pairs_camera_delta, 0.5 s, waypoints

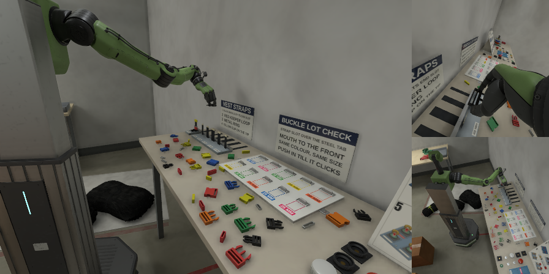R 37 -193 1176, 29 87 39, 48 22 -85, 28, tips 16 14 125, 16 69 125, 6 45 62, -10 43 55. Base. Camera 439, 1 -95 -32

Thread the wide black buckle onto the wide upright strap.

position x=+0 y=+44 z=+15 rotation rx=+0.3 ry=+0.1 rz=-0.8 grip=-16 thumb thumb_x=-1 thumb_y=+10 thumb_z=-1 index index_x=+1 index_y=-9 index_z=-2 middle middle_x=+0 middle_y=+0 middle_z=+0 ring ring_x=+0 ring_y=+0 ring_z=+0 | base forward=+0 left=+0 turn_left=+0.0
